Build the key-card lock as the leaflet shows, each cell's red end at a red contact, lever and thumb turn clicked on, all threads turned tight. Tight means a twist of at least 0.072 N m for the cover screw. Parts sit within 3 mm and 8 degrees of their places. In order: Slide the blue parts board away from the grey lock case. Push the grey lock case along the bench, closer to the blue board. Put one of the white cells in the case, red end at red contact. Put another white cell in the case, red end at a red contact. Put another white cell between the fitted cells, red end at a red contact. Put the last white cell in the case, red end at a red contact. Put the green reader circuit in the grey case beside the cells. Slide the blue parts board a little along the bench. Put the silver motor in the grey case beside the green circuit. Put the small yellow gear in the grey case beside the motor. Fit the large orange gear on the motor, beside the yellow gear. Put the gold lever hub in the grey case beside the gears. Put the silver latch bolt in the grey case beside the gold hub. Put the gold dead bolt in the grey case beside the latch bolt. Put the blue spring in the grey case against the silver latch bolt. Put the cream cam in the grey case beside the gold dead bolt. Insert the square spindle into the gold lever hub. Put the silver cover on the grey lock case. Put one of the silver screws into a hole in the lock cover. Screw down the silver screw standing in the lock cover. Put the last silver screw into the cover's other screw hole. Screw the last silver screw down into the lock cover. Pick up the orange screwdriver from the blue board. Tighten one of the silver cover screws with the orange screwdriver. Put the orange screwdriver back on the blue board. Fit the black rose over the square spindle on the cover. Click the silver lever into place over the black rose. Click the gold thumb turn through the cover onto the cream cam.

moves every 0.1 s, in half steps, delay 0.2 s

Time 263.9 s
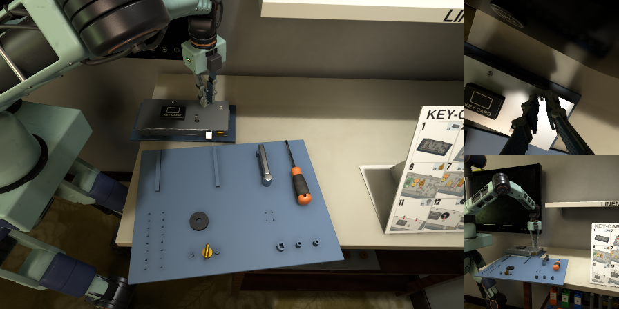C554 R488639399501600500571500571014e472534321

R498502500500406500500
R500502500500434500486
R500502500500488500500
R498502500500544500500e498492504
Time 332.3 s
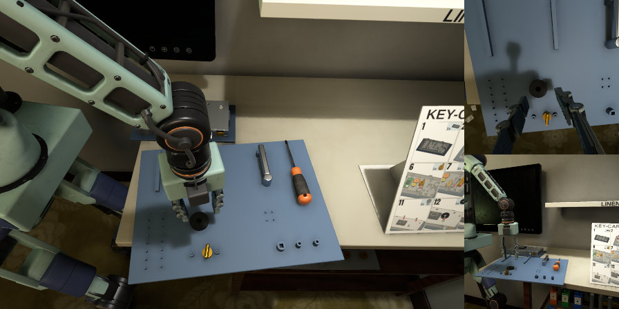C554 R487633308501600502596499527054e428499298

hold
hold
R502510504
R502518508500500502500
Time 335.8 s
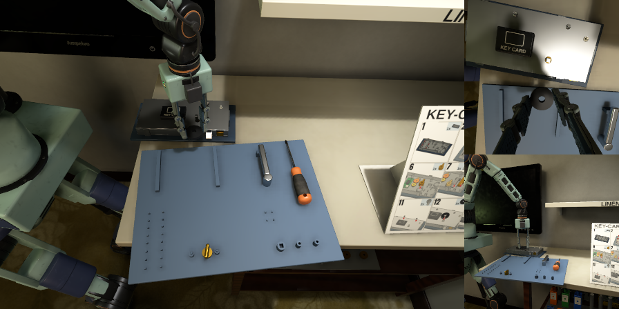C554 R480630368500600500590500543042e436499321

R493496568
R497510534502498500500
R500510512
R500504504
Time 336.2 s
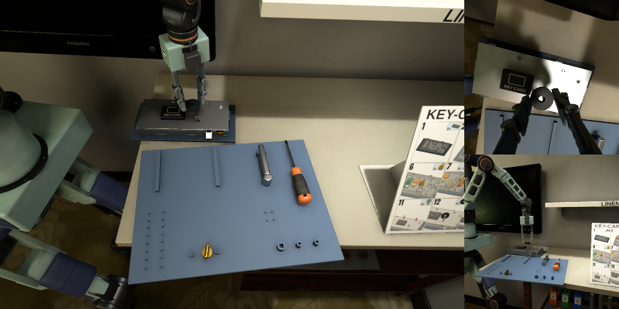C554 R478628386500600500588500548042e440501330

hold
hold
R509508482
R515518471
R513518474
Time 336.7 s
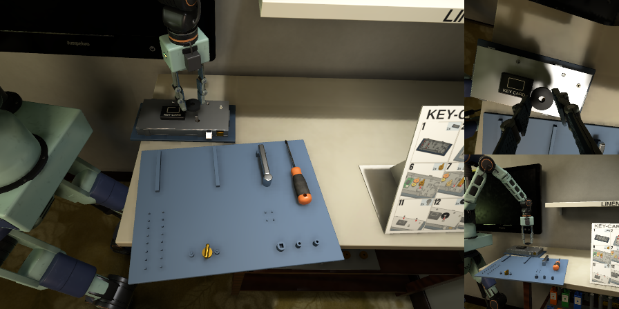C554 R478629387500600501588499548042e442502331

R509512486
hold
R500504498
R500506500
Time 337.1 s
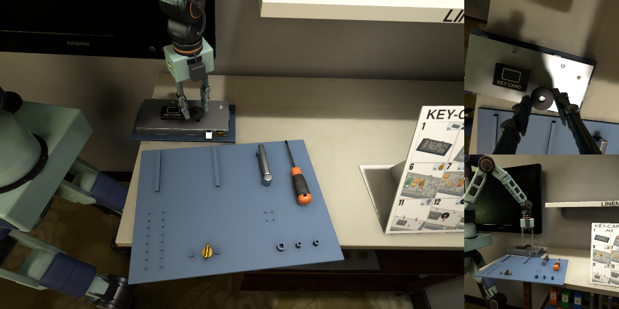C554 R481632382500600501588499548042e443503329

R500508500
hold
hold
hold
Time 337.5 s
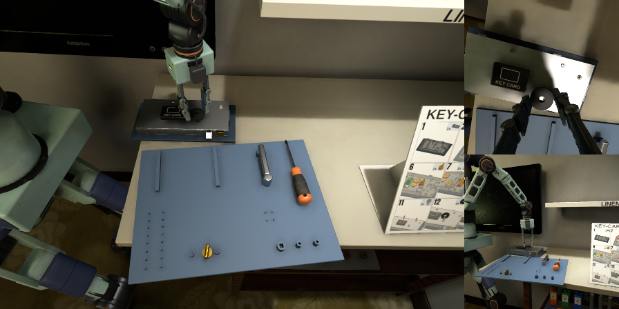C554 R481634382500600501588499548042e444504329

R500508500
R500516500e514510499
R500520500
R500518500
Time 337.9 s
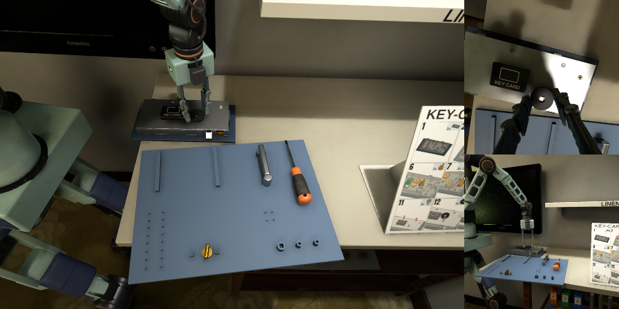C554 R481635382500600501588499548042e445504329

R498514500
R500508500
hold
hold
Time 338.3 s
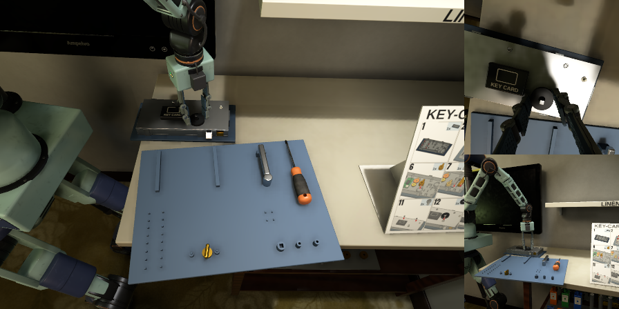C554 R481638382500600501588499548043e447506330

R500502500500500500510
R500502500500500500507
hold
hold
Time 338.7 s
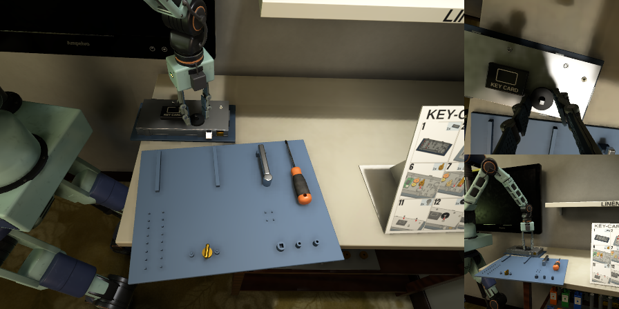C554 R481639382500600501588500548046e448506330

R500500500
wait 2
R500472500
R504446498
R515448487500502500500
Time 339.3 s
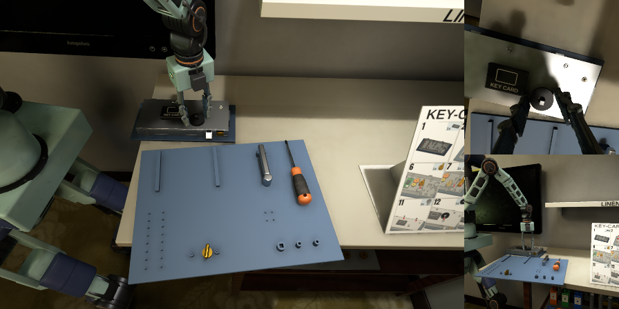C554 R481639382500600501588500548050e448506330

R529466471500506500482
R552484450500512500500
R571496433500518500500
R581504423500520502500
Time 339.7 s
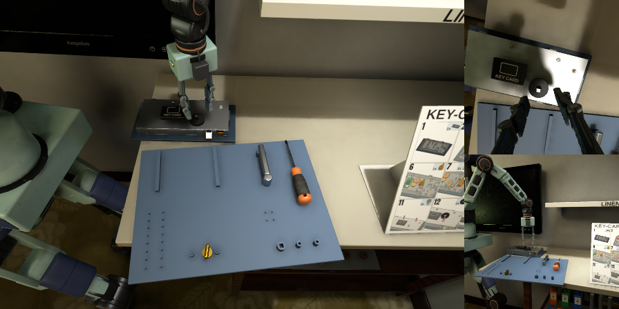C554 R484629379500600501589499546047e442502326

R583506421500520500500
R583506419498520500500
R581504419498520500500
R583504419498520498500
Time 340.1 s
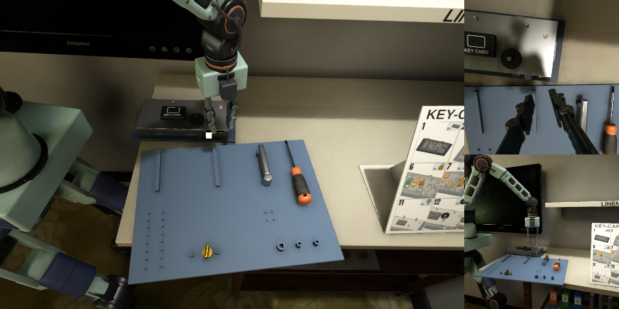C554 R501629363500600501594500533032e447505318

R581504423498520498500
R571502433500518500500
R558504446500514500500
R535514465498508498500
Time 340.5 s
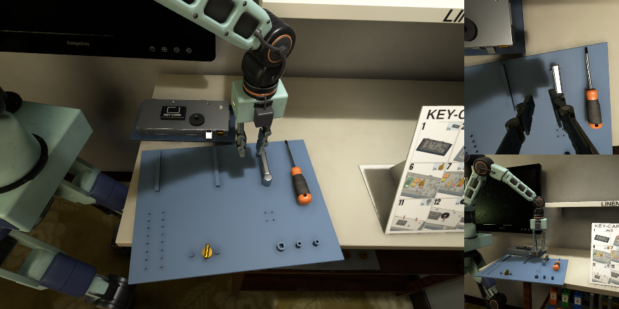C554 R519629345500600500598500518032e453512312

R517524485498504498500
R506518496
hold
hold
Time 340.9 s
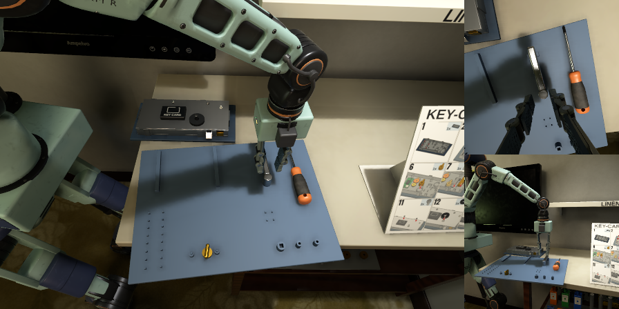C554 R527632337499600500599501511032e458517309

hold
R500514500
R500530500
R500540500
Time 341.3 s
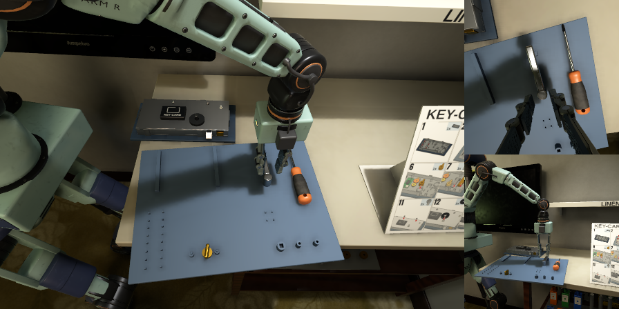C554 R527633337500600500599500511032e458517309

R500540500
R500530500
R500518500
hold
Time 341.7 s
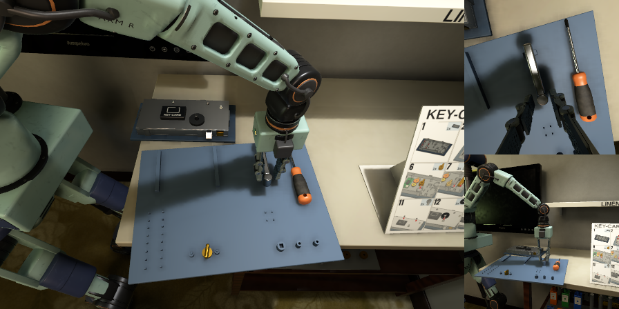C554 R528641336500600500599500511032e461521309

hold
R500498500500500500481
hold
R500500500
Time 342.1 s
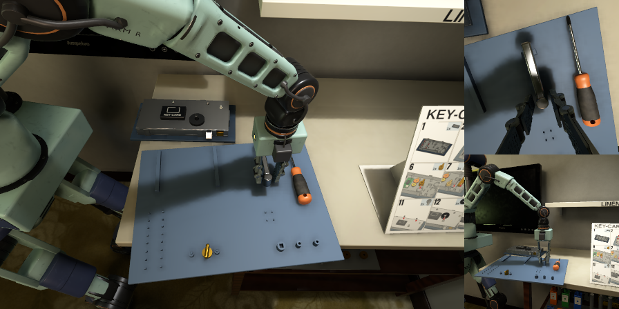C554 R527643336500600500599500511032e462522309

hold
hold
hold
hold
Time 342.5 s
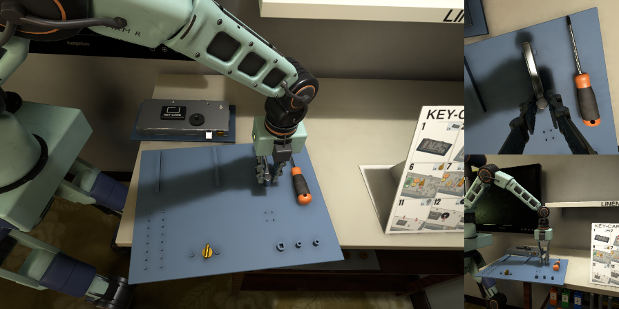C554 R527643336500600500599500511021e462522309

hold
R500486500
R496474504
R481474519500502500500
R465482537
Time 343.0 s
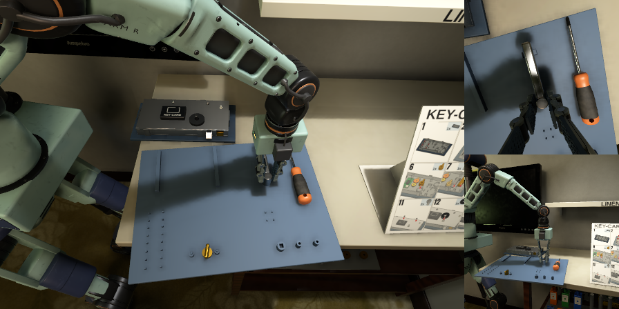C554 R527641337500600500599500511021e462521309

R446482560500504500500
R431476575
R423474581500504502500
R421474583502506502500
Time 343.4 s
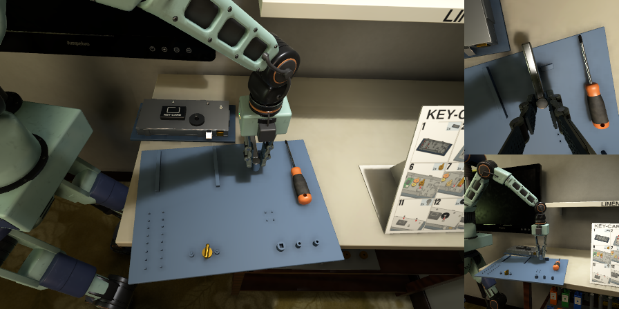C554 R518637347500600500600500508021e457515313

R421474583502506502500
R421474583500506502500
R423474583500504502500
R423474581502504500500
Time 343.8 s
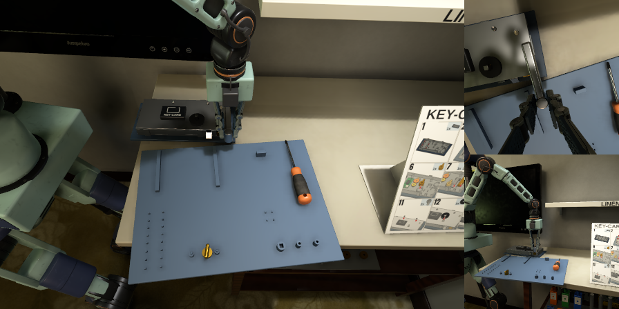C554 R501631365500600500600500504021e448506322

R429478573502504500500
R439482564500504502500
R462496541
R481510521
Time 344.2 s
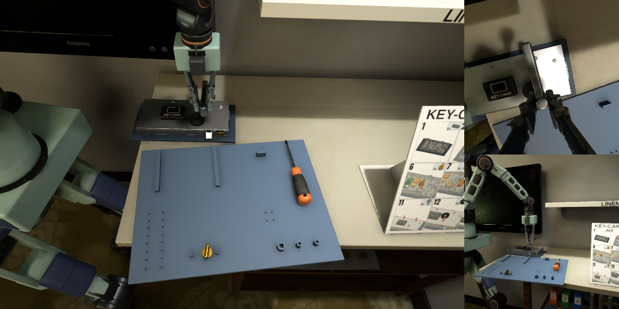C554 R485626382501600500600499501021e439501331

R494510508
R498504502502500500500
hold
hold
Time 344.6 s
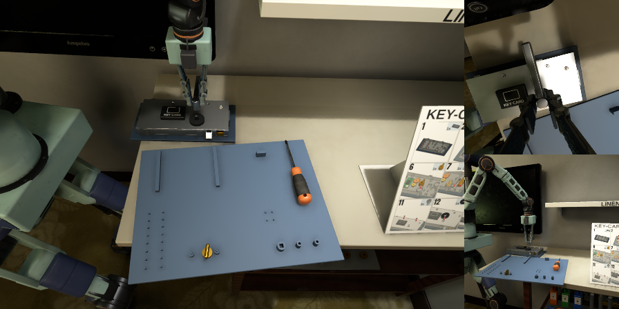C554 R481627387500600500600500500021e439501334

R502506488e506502490
R501512478
R501512480
R498510490
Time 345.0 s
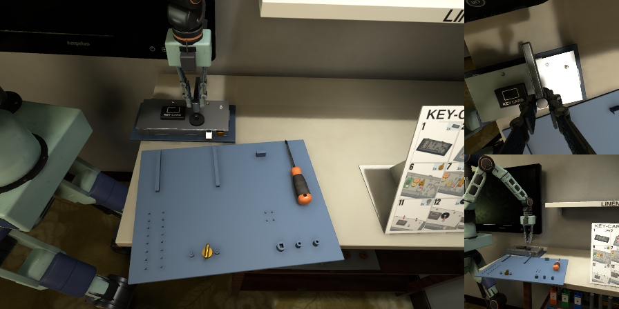C554 R481628385500600500600500500021e439501333

R500506496
R500504498
R500504500
R500508500
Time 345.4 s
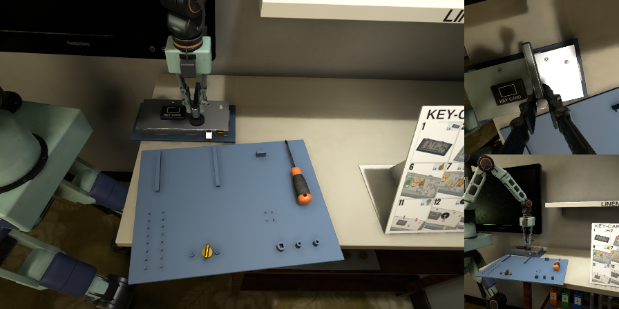C554 R481630383500600500600500500021e440501332

hold
hold
hold
R500508500
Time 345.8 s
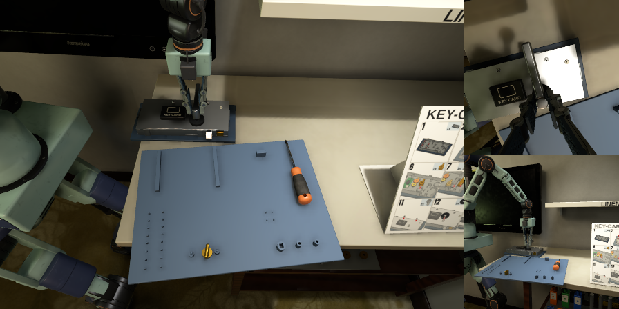C554 R481631383500600500600500500021e441501332

R500514500
R500514500
R500508500
hold
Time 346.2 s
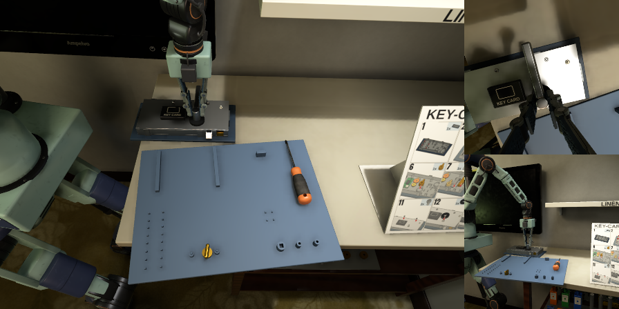C554 R481633383500600500600500500021e442502332

hold
R500506500500500500510
R500506500500500500507
hold
hold
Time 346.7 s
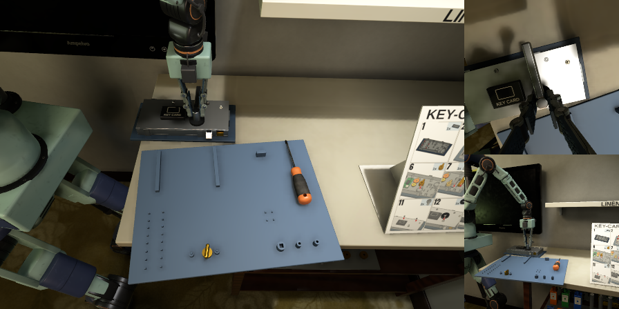C554 R481633383500600500600500500023e442502333

R500498500
hold
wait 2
R500482500
R500468500
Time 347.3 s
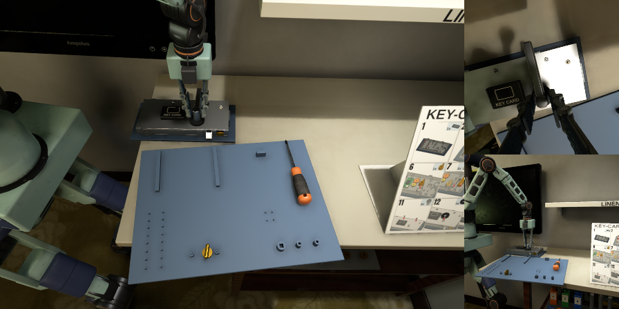C554 R481634383500600500600500500028e442503333

R500472498500502500500
R500484494
R500492496500502502500
hold
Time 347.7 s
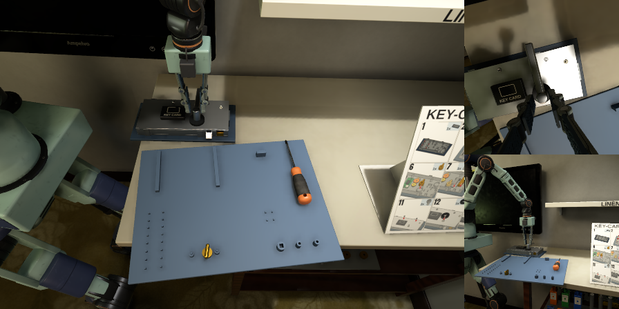C554 R481629383501600500600499500028e439501332

hold
R500502500500500500472
hold
hold
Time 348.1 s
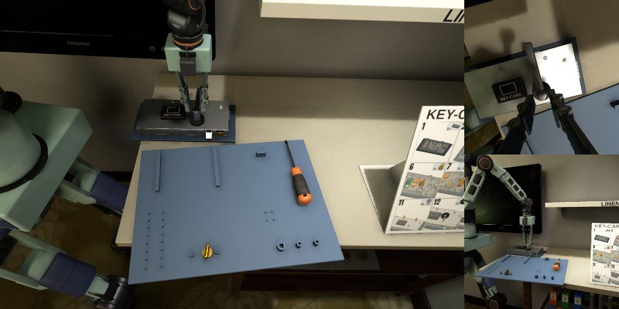C554 R481628382500600500600500499028e439500331

hold
hold
hold
hold
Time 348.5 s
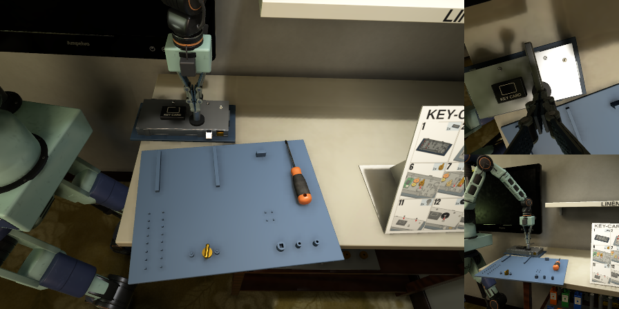C554 R481628382500600500600500499000e439500331

R500504500
R500508500
R500514500
R500520500
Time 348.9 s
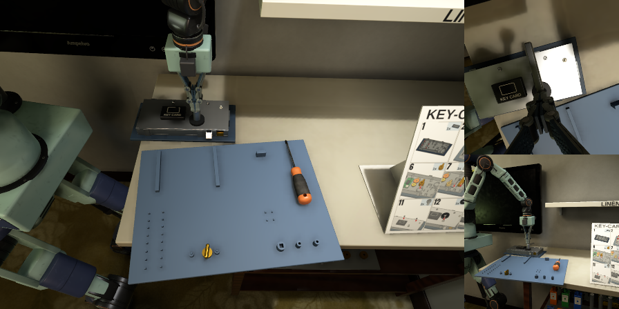C554 R481628382500600500600500499000e439500331

R500526502
R500536502
R500538504
R500542506
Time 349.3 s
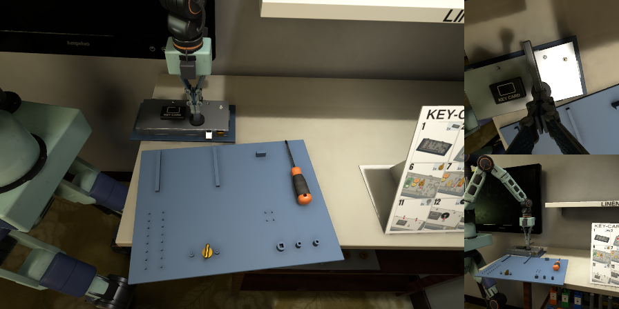C554 R481630381500600500600500499000e440501332

hold
hold
R500524506
R500502506
R502460502
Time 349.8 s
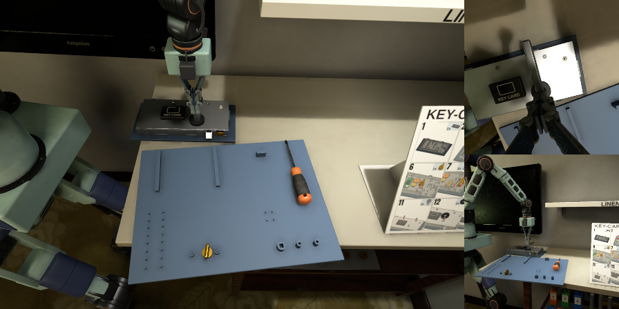C554 R481630381501600500600499499000e440501332

R502422490500500500513
R504426458
R509462428500502500500
R514494400
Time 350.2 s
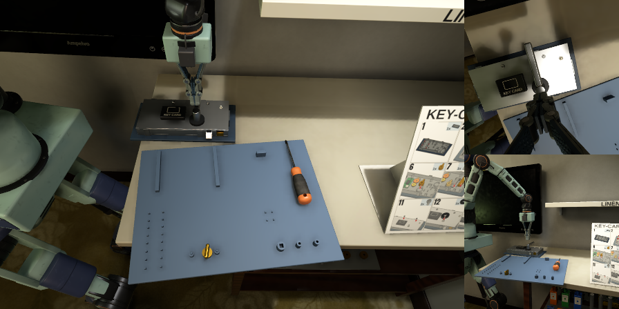C554 R481619380500600500600500499000e434498330

R515514384500504500500
R517524377
R517526375
R515524376498502500500
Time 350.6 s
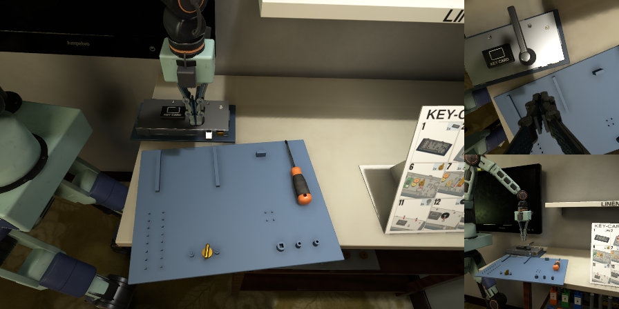C554 R484619357500600500600500497006e425494323

R515524374498504500500
R515524376498504500500
R515524376498504500500
R515524376
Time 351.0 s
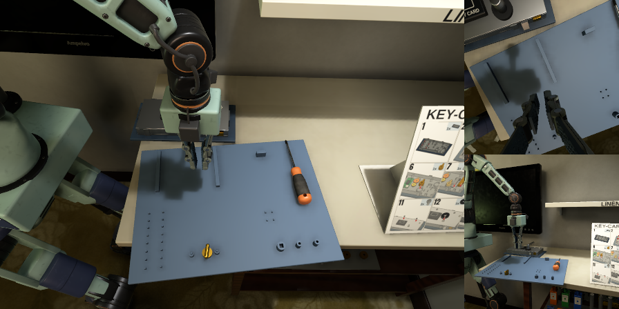C554 R487624330500600501600500495013e425494315

R517524379498502500500
R514522388498502500500
R512520406
R508524442498502498500
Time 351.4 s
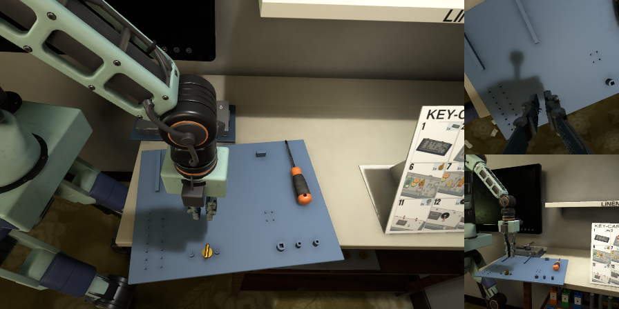C554 R490629303499600501600501493013e428497304

R505528472
R500520492
hold
R500500502
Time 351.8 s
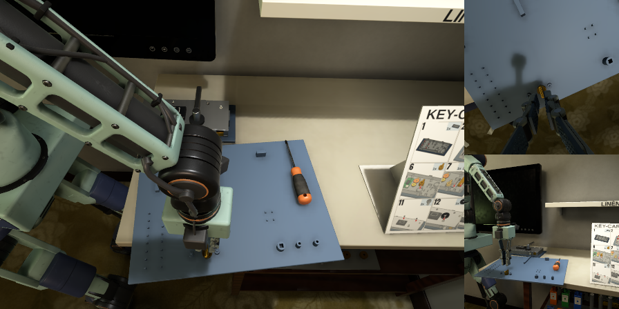C554 R492635291500600501600500492013e431501296

hold
R500500500500502500524
R500500500500514500500
R500498500500528500500
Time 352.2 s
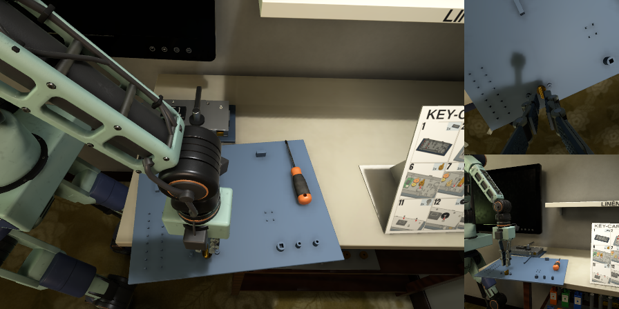C554 R492635291500600500600500492013e431501296

R500498500500552500500
R500500502500572500500
R500500502500584502500
R500500500500588500500
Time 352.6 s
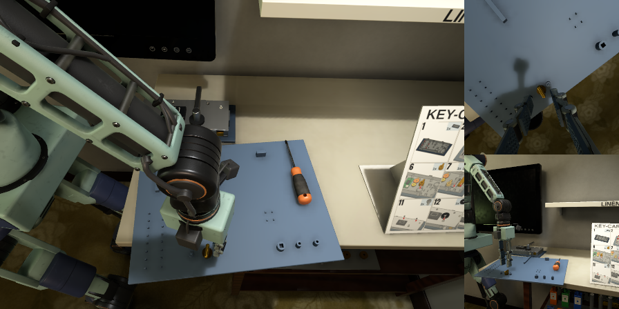C554 R492635291500600500593500462037e432501298

R500498500500590500500
R500498500500590500500
R502498500500588500500
R500500502502580500500
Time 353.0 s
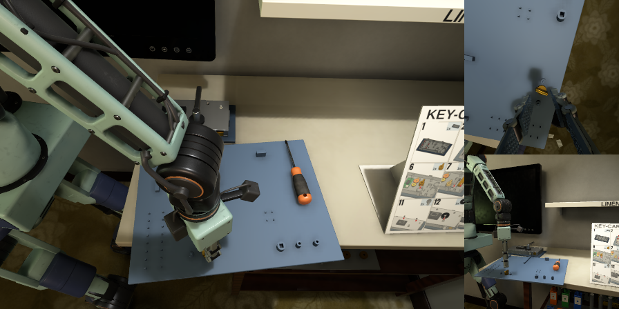C554 R491635292500600500549500413037e433500304

R500500502502560500500
R500500500500538500500
R500500500500518500500
hold
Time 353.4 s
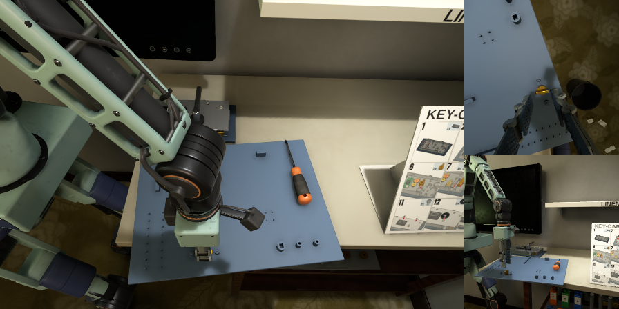C554 R492634292500600500498500400037e435500308

hold
R500514500500500500500
R500530500500502500500
R500540500500504500500e525518487
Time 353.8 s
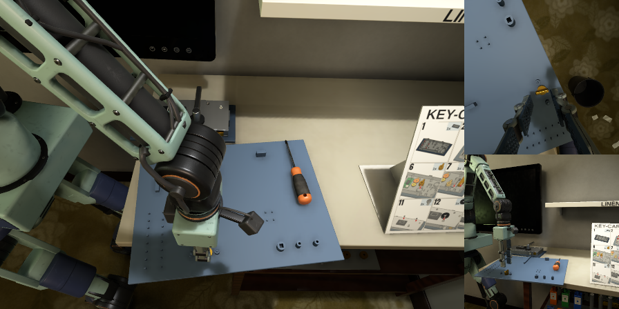C554 R492635292500600500493500400037e435500308

R502540500e525518487
R500530500e518514491
R500516500e510508496
R500506500e504504498
